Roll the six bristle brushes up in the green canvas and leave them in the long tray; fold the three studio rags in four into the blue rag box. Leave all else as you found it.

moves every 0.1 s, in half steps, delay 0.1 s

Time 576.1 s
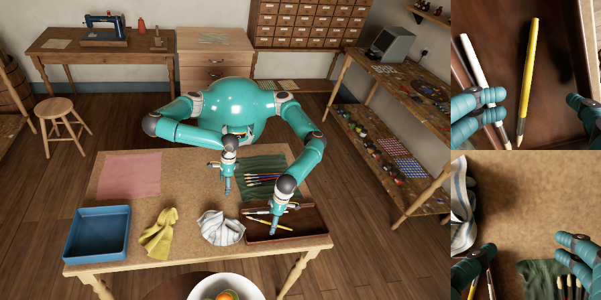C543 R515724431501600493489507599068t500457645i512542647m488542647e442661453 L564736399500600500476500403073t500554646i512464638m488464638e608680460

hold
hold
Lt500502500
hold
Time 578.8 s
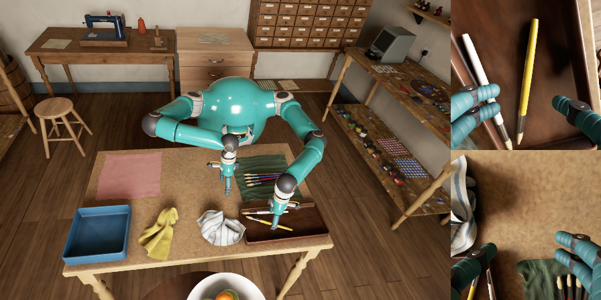C543 R515724431501600493489507599068t500457645i512542647m488542647e442661453 L564736399500600500476500403059t500539638i512463639m488463639e608680460

Lt500500499i500500499m500500499
Lt500496495i500503495m500503495
L500502500t500495499i500503500m500503500
L498504500500502500500t500499498i500502496m500502496
L498504500t500493495i500504495m500504495
L498504500500502500500t500492494i500503494m500503494
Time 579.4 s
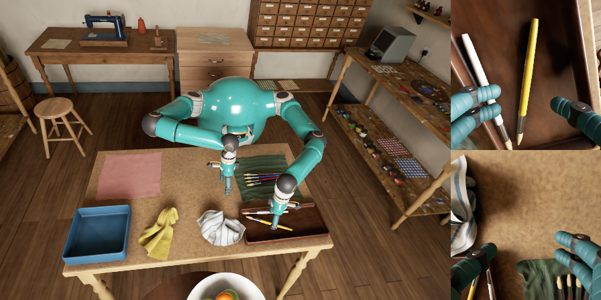C543 R515724431501600493489507599068t500457645i512542647m488542647e442661453 L564736399500600500476500403053t500535635i512465637m488465637e608680460

L500504500t500491495i500507496m500507496
L500506500500502500500t500494499
L498506498t500496500i500507500m500507500
L498506500500502500500t500495500i500505500m500505500
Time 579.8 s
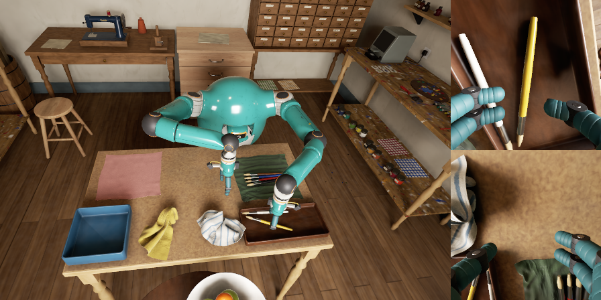C543 R515724431501600493489507599068t500457645i512542647m488542647e442661453 L564738399500600500474500403037t500526629i512472631m488472631e608681460

L500506500t500495500i500505500m500505500
L500508500500502500500t500498500i500505500m500505500
L500508500t500499500i500505500m500505500
L500510500500502500500t500499500m500503500
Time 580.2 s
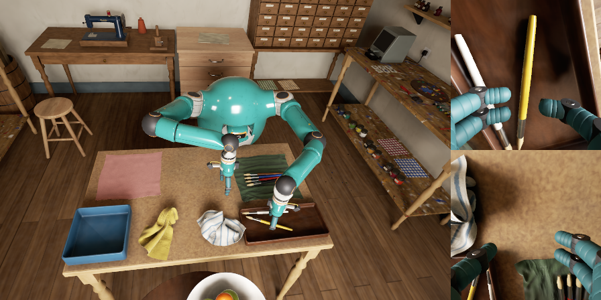C543 R515724431501600493489507599068t500457645i512542647m488542647e442661453 L564739399500600500473500404028t500522629i512477631m488477631e608682460

L500514500t500499499i500503499m500503499
L500516500500502500500t500495498i500505498m500505498
L500514500t500501500i500501500m500501500
L500512500t500500501i500499501m500499501
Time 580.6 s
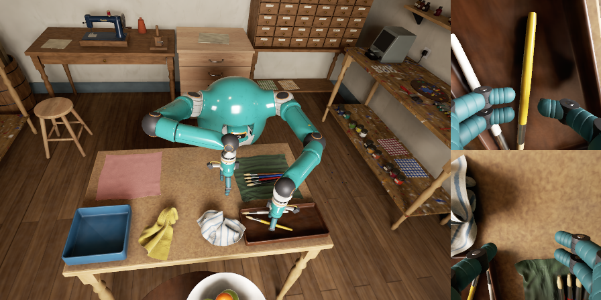C543 R515724431501600493489507599068t500457645i512542647m488542647e442661453 L564742399500600500472500404020t500519628i512482630m488482630e608683460

L500512500
L500514500
L500512500i500499500m500499500
L500512500
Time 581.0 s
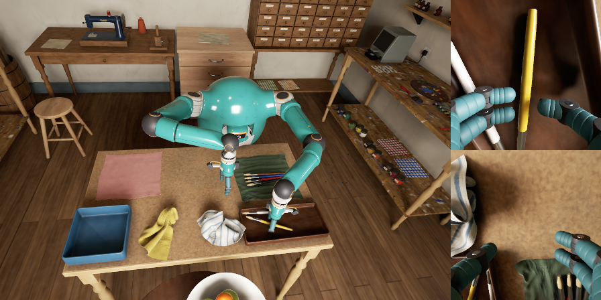C543 R515724431501600493489507599068t500457645i512542647m488542647e442661453 L564744399500600500472500404023t500521630i512481631m488481631e608684460

L500512500
L500510500
L500506500
L500504500
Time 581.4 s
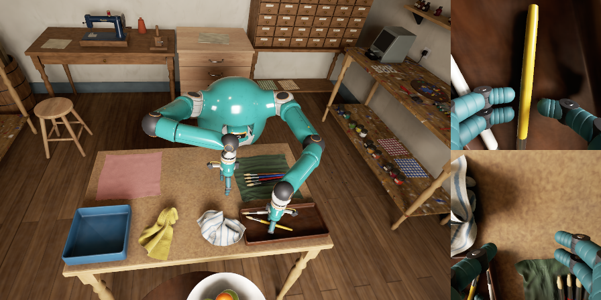C543 R515724431501600493489507599068t500457645i512542647m488542647e442661453 L564747399500600500472500404023t500520630i512481631m488480631e608686459

hold
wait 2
Lt500495500i500504500m500504500
Li500505500m500505500
Lt500495500i500505500m500505500
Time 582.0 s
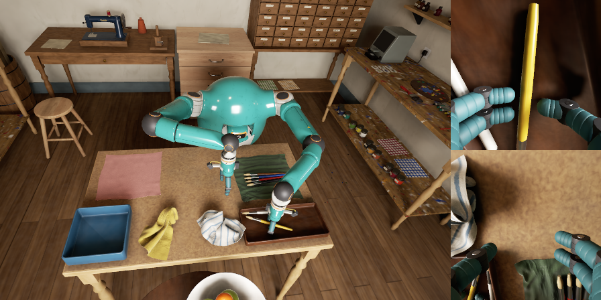C543 R515724431501600493489507599068t500457645i512542647m488542647e442661453 L564747399500600500472500404022t500520630i512481631m488481631e608686460

Lt500497500i500505500m500505500
Lt500497500i500505500m500505500
Li500505500m500505500
L500502500t500501499i500500499m500501499
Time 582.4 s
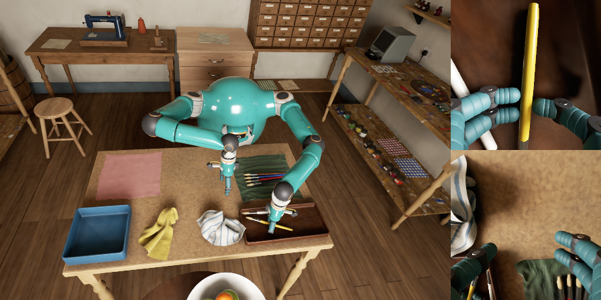C543 R515724431501600493489507599068t500457645i512542647m488542647e442661453 L564747399500600500472500404011t500515630i512487631m488487631e608686460

Lt500499497i500501498m500502498
Lt500498497
Lt500496498i500503499
hold
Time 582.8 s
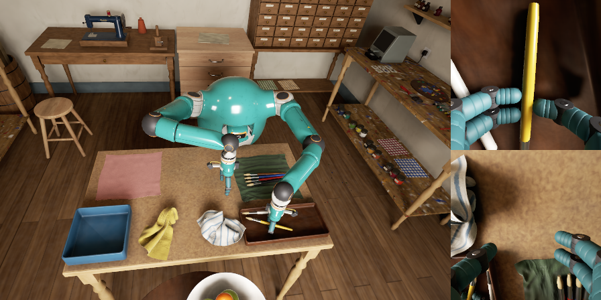C543 R515724431501600493489507599068t500457645i512542647m488542647e442661453 L564747399500600500472500404011t500515628i512487630m488488630e608686460

Lt500497500
hold
Lm500503499
hold
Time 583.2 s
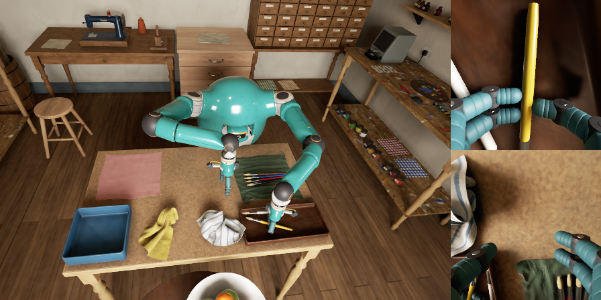C543 R515724431501600493489507599068t500457645i512542647m488542647e442661453 L564747399500600500472500404010t500515629i512488630m488487630e608686460

hold
L502494500
L504488501
L504482501
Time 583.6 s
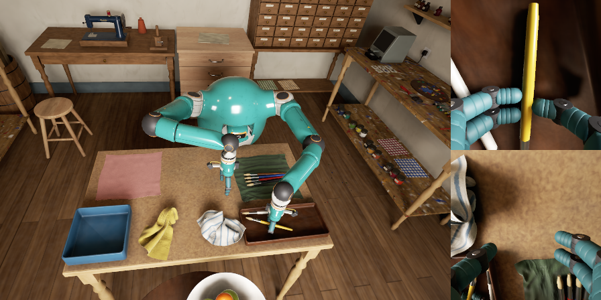C543 R515724431501600493489507599068t500457645i512542647m488542647e442661453 L564747399500600500472500404010t500515629i512488630m488488630e608686460

L506482501t500498499i500502500m500502500
L506480501500498500500
L506478503t500497499i500502499
L505476505500496500500i500503499
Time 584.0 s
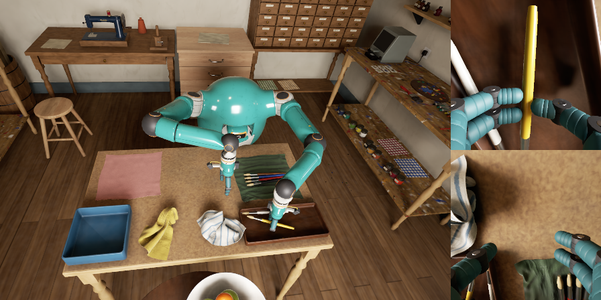C543 R515724431501600493489507599068t500457645i512542647m488542647e442661453 L565742399500600500473500404008t500514629i512489630m488489631e609683460

L505476507500494500500m500502499
L504476513500494500500e517482508
L505476521500494500500m500503499e519480507
L505478525500492500500e523480509
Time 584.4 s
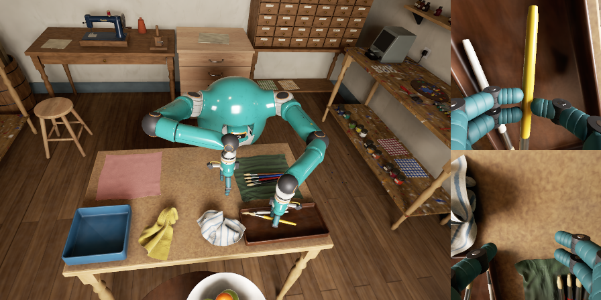C543 R515724431501600493489507599068t500457645i512542647m488542647e442661453 L566738401500600500476500403008t500514630i512489631m488489631e611681461

L505482527500490500500e527488512
L506488535502490500500
L505492543502490500500
L503494553500488500500
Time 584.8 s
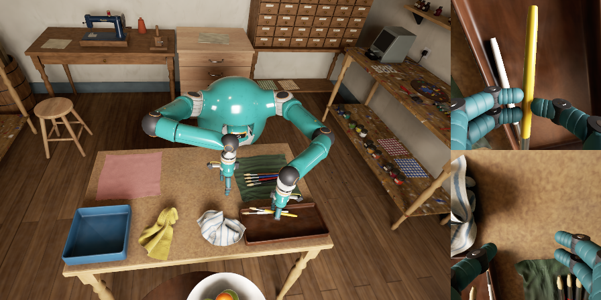C543 R515724431501600493489507599068t500457645i512542647m488542647e442661453 L568734408500600500483500401007t500514630i512489631m488489631e619677464

L502494561500488500500
L504496565502490500500
L504498565502490500500
L504500565502490500500
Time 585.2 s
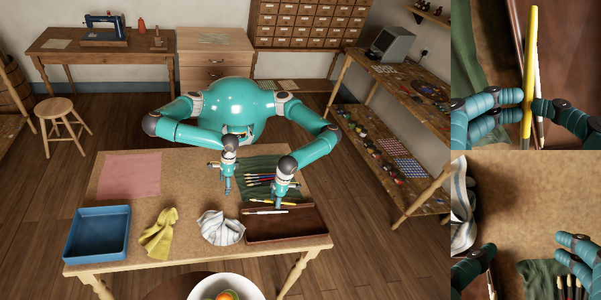C543 R515724431501600493489507599068t500457645i512542647m488542647e442661453 L569733421500600500492500400007t500514630i512489631m488489631e629676469

L503502567502490500500
L503504571500490500500
L503506573500490500500
L503508571502492500500i500504498m500502499e529490524
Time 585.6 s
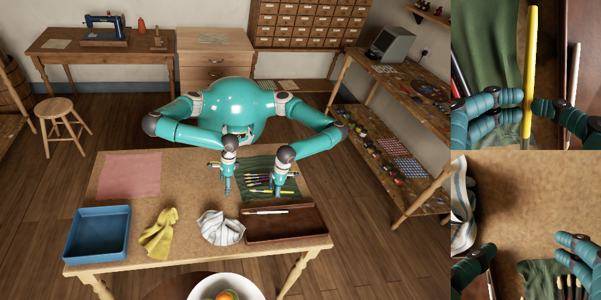C543 R515724431501600493489507599068t500457645i512542647m488542647e442661453 L569733434500600500499500400007t500514630i512489631m488489631e634675472

L501508567502492500500
L500508559502494500500
L500510548502494500500
L501510538
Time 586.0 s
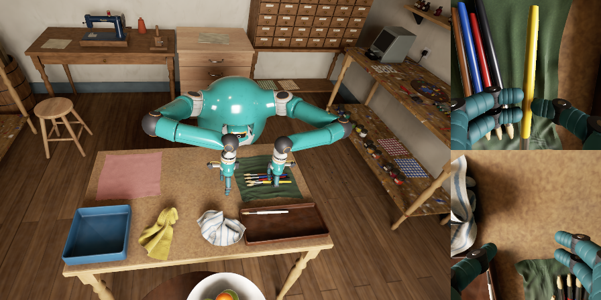C543 R515724431501600493489507599068t500457645i512542647m488542647e442661453 L570735449500600500504500400007t500514630i512490631m488489631e640674477

L500510534500496500500
L500512530
L501512526502498500500
L501512522502498500500
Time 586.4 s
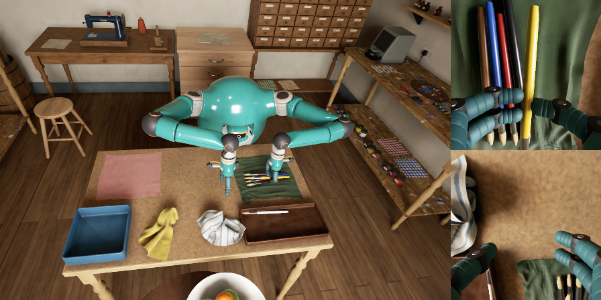C543 R515724431501600493489507599068t500457645i512542647m488542647e442661453 L570737457500600500508500400007t500514630i512490631m488489631e642675479

L500512518
L500510516500498500500
L500506512
L499504506
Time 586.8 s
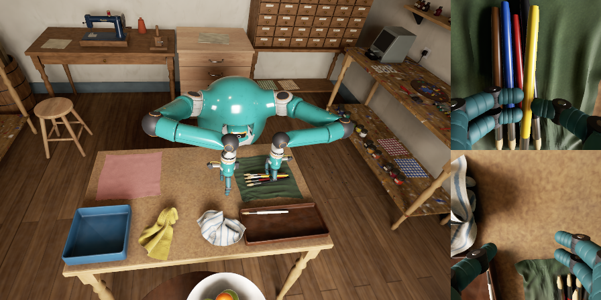C543 R515724431501600493489507599068t500457645i512542647m488542647e442661453 L570740461500600500509500400007t500514630i512490631m488489631e643676479

hold
L500500500
hold
L500500500
L500504502500498500500
L497508506500494500500
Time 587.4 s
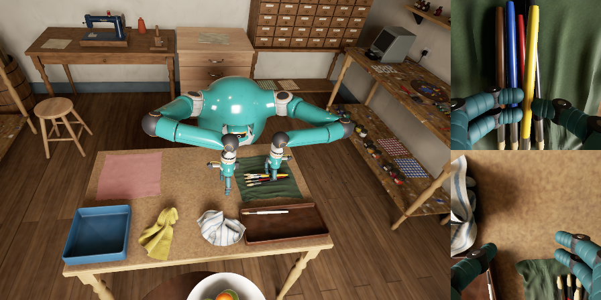C543 R515724431501600493489507599068t500457645i512542647m488542647e442661453 L570740462500600500509500400007t500514630i512490631m488489631e643676480

L497508506500494500500
L497508506500494500500
L497510506500494500500
L497510508500494500500
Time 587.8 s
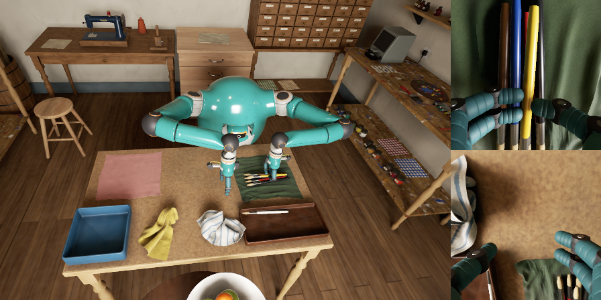C543 R515724431501600493489507599068t500457645i512542647m488542647e442661453 L570742463500600500514500401007t500514630i512490631m488489631e643677479

L499508506
L500508502
L500508500
L500506500t500498499i500503498m500501500
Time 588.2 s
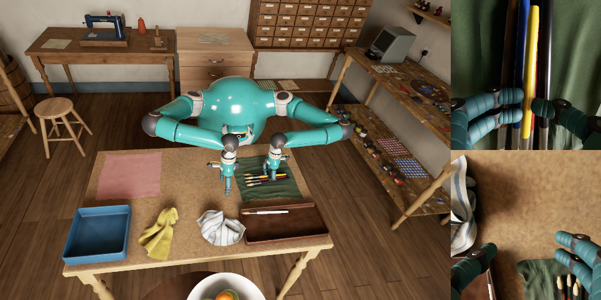C543 R515724431501600493489507599068t500457645i512542647m488542647e442661453 L570744464500600500516500401007t500514630i512490631m488489631e643678479

Lt500499500i500501499
Lt500501500i500499500m500499500
Lt500502500i500497500m500498500
Lt500504500i500496500m500496500
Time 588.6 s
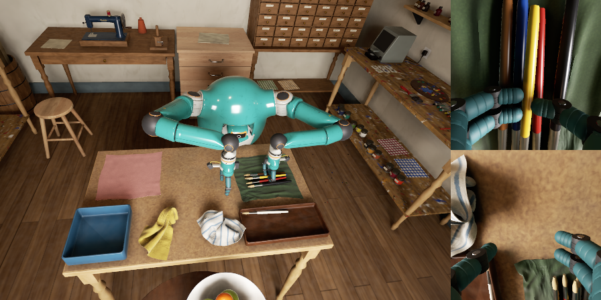C543 R515724431501600493489507599068t500457645i512542647m488542647e442661453 L570745464500600500516500401008t500514630i512489630m488489631e643679479

Lt500506500i500493500m500493500
Lt500504500
hold
hold
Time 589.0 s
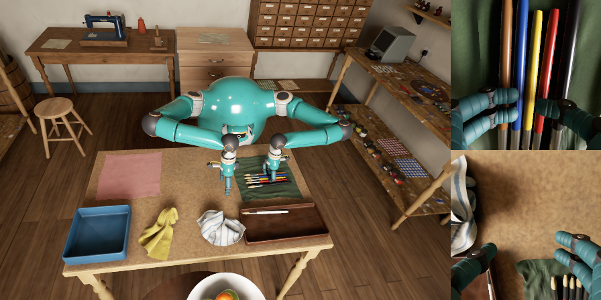C543 R515724431501600493489507599068t500457645i512542647m488542647e442661453 L570745464500600500516500401020t500519630i512483630m488483631e643679479

hold
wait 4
L500494500
L500488500t500501500i500499500m500499500
L500482500
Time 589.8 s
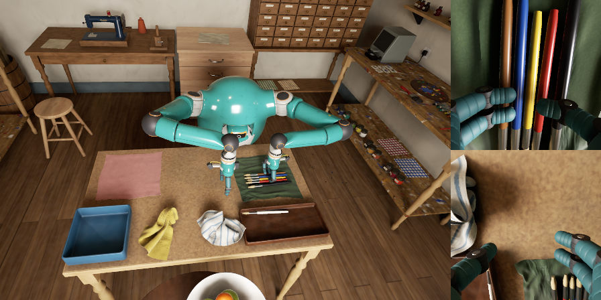C543 R515724431501600493489507599068t500457645i512542647m488542647e442661453 L570744464500600500516500401021t500520630i512482631m488482631e643678479

L502480500i500498500m500498500
L502480498t500501500
L502480496t500503500i500496500m500496500
L507480489t500504500
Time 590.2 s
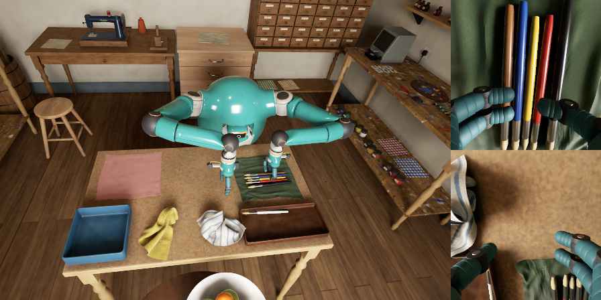C543 R515724431501600493489507599068t500457645i512542647m488542647e442661453 L570740464500600500516500401024t500521630i512480631m488480631e643676480

L512480481i500497500e507482509
L520480466t500505500i500496500m500496500
L526480453500502500500t500503500i500497500
L532480442t500506500i500494500m500494499
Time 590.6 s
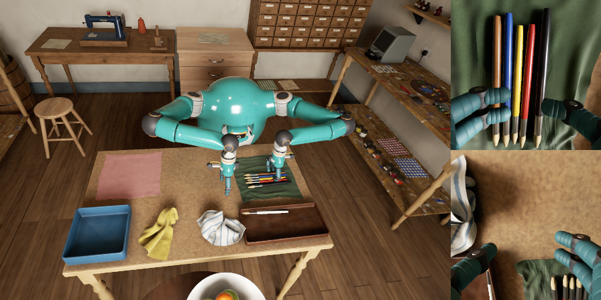C543 R515724431501600493489507599068t500457645i512542647m488542647e442661453 L573735458500600500516500401033t500525630i512476631m488476631e644673481

L535482434500502500500t500502500i500498500m500498500
L537484430500502500500t500507500i500493500m500493500
L537486430498504500500t500502500i500498500m500498500
L533490434t500507504i500492505m500492505
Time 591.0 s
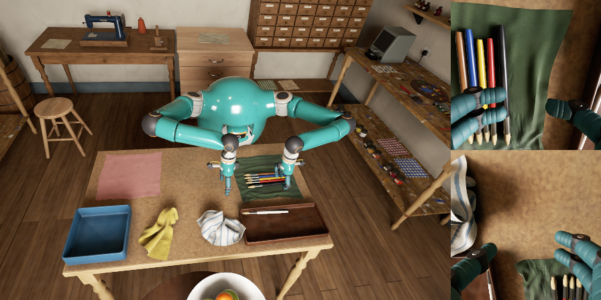C543 R515724431501600493489507599068t500457645i512542647m488542647e442661453 L582731442499600500514501401044t500531630i512470631m488470631e645673482

L531494435t500502502i500498500m500498500
L528498439t500505506i500493507m500493507e486498486
L528500443500502498500t500504505
L526500443t500506507i500496507m500495507
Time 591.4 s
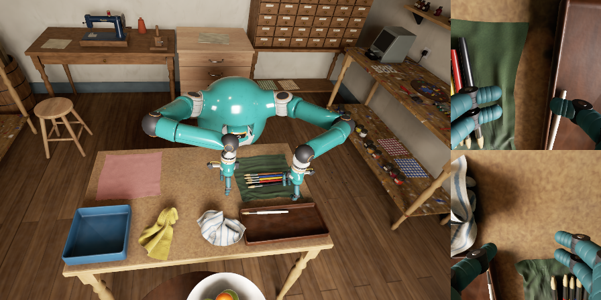C543 R515724431501600493489507599068t500457645i512542647m488542647e442661453 L587730430500600500513500401054t500535634i512465635m488465635e644674480

L526502441t500502503i500498503m500498503
L526502441t500505506i500496506m500496506
L526504443498502500500t500501501i500498502m500498502
L523504449t500505506i500495506m500495506
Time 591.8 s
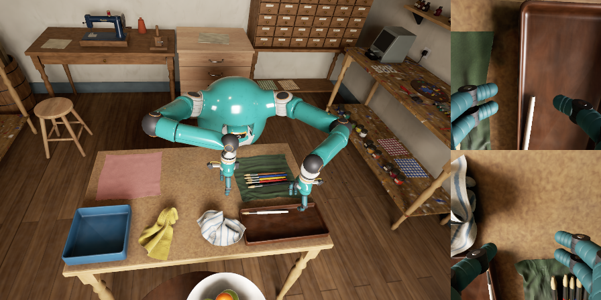C543 R515724431501600493489507599068t500457645i512542647m488542647e442661453 L593731416500600501512501401066t500542642i512459643m488459643e638675475

L518504456t500501502i500498503m500498503
L515504466t500506504i500494504m500495504
L511504475m500497501
L508506485t500504501i500497501
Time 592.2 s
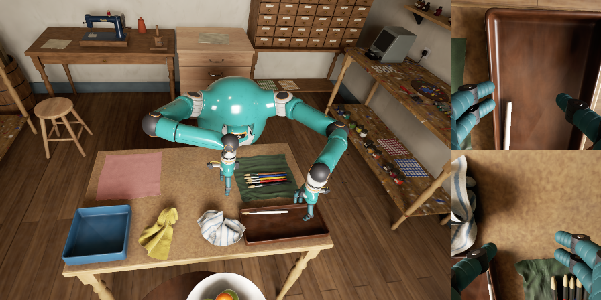C543 R515724431501600493489507599068t500457645i512542647m488542647e442661453 L596732408500600500511500401074t500546645i512454646m488455646e635676473

L505510491m500499500
L503514492
L503516494
L502514496
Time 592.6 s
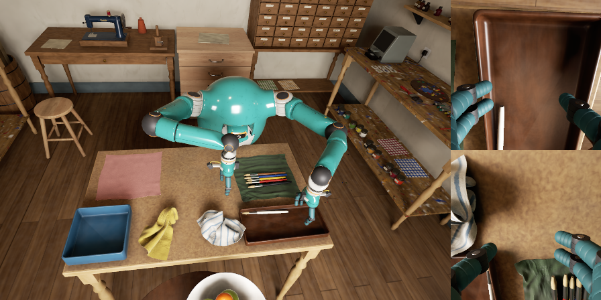C543 R515724431501600493489507599068t500457645i512542647m488542647e442661453 L597734406500600500511500401078t500548645i512453647m488453646e634677472

L502510496
L500506498
hold
hold
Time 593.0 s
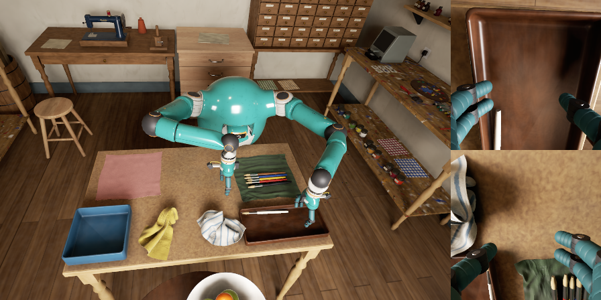C543 R515724431501600493489507599068t500457645i512542647m488542647e442661453 L597736406500600500511500401078t500548645i512453647m488453647e634679471

hold
L494506501
L488512500
L486514500
L486514500
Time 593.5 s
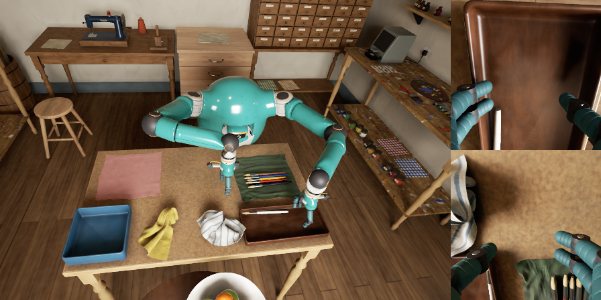C543 R515724431501600493489507599068t500457645i512542647m488542647e442661453 L596737406500600500511500401078t500548645i512453647m488453647e633679471

L486514500
L488512498
L492510499
L496508499
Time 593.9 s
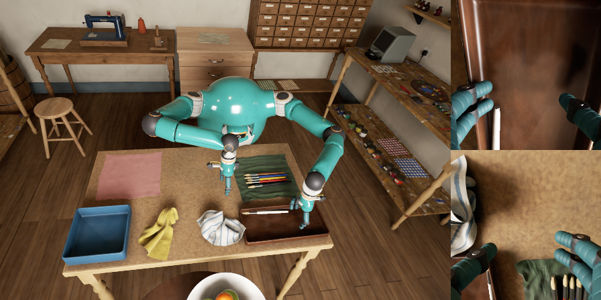C543 R515724431501600493489507599068t500457645i512542647m488542647e442661453 L593740406500600500511500401078t500548645i512453647m488453647e632681470

L496508499
L496508499
L496508499
L496508501
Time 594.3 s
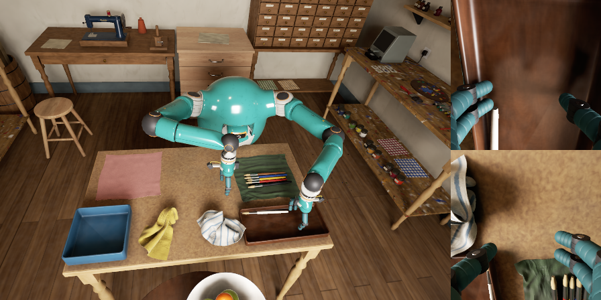C543 R515724431501600493489507599068t500457645i512542647m488542647e442661453 L592742406500600500511500401078t500548645i512453647m488453647e631681470

L496508501
L494506501
L494504499m500498500
L492502499
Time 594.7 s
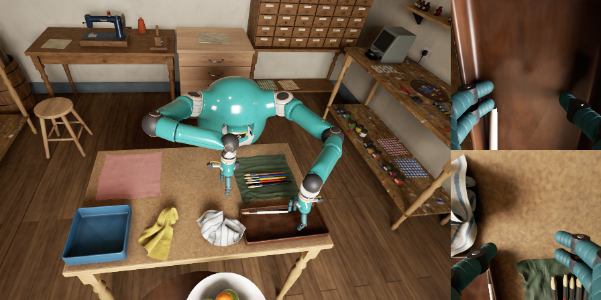C543 R515724431501600493489507599068t500457645i512542647m488542647e442661453 L591742405500600500511500401077t500548645i512454647m488454647e631682469

L494502497i500499499
L495500493496500499500i500498499m500498500
L497500490494500499500m500498500
L499498490492500499500i500499500
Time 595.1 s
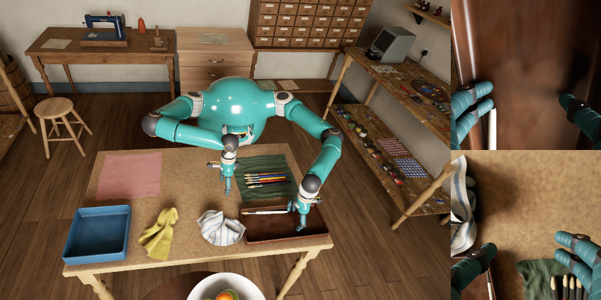C543 R515724431501600493489507599068t500457645i512542647m488542647e442661453 L590743404501600499511499401078t500548645i512453646m488453647e630682469

L499498490m500501500
L499498490494498499500i500501500m500501500
L499498494
hold
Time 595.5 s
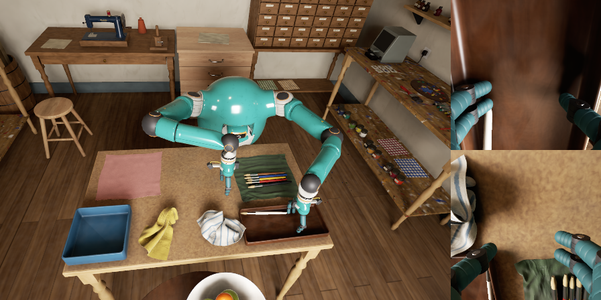C543 R515724431501600493489507599068t500457645i512542647m488542647e442661453 L590742402501600495511495401079t500548645i512452646m488453647e630682469

hold
hold
L497502506504500502500
L494504511506500503500
L494504513506500501500
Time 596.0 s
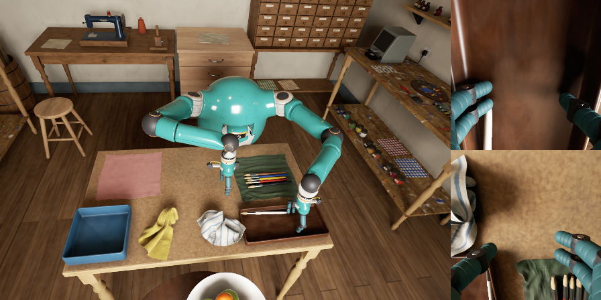C543 R515724431501600493489507599068t500457645i512542647m488542647e442661453 L590742403500600496512496401078t500548645i512453646m488453647e630682469

L494502513506500499500
L491502509
L486502502i500499501
L484500500m500499500
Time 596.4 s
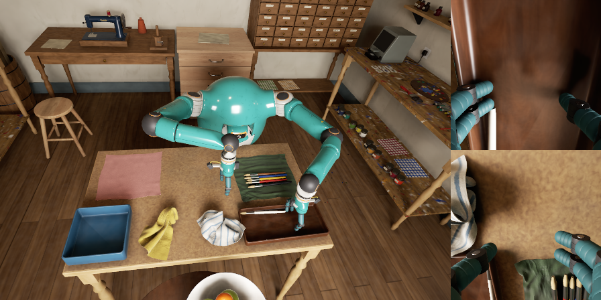C543 R515724431501600493489507599068t500457645i512542647m488542647e442661453 L588743405501600500512499401077t500548645i512454646m488454647e629682468

L484500498498500502500
L484500498m500499500
L484500496498500500500
L489498493492500499500m500499500
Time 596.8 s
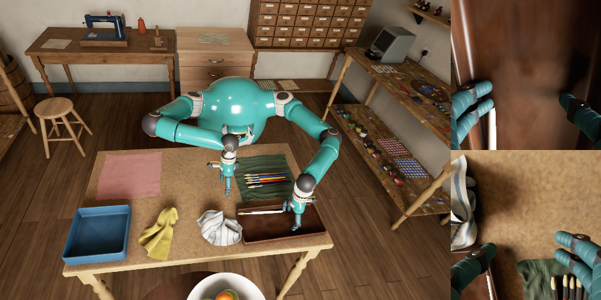C543 R516724431501600493489507599068t500457645i512542647m488542647e442661453 L584743405500600499511499401079t500548645i512453647m488453647e627682467

L493494489488500498500
L496494487486500498500
L496494485486500498500
L498494486486500498500
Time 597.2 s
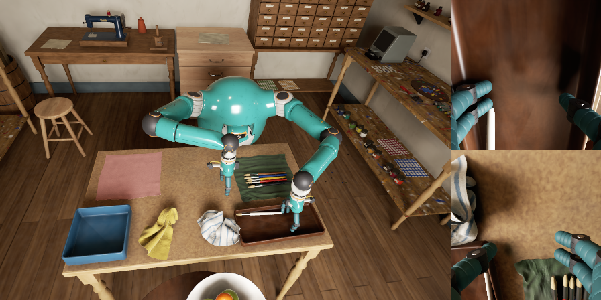C543 R516724431501600493489507599068t500457645i512542647m488542647e442661453 L583742402501600490511490401079t500548645i512452647m488452647e628682468

L496494485486498498500
L494496487486498498500m500501500e504492502
L489496489486500498500e502490502
L489496489488500498500
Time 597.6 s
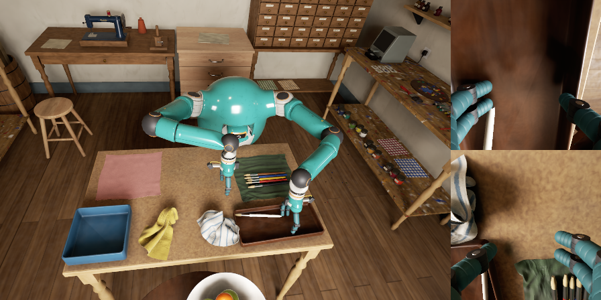C543 R515724431501600493489507599068t500457645i512542647m488542647e442661453 L582741399502598480511480403079t500548645i512452647m488452647e629681468

L490496487488500498500
L491498489488500498500
L489496489488500498500
L485498490
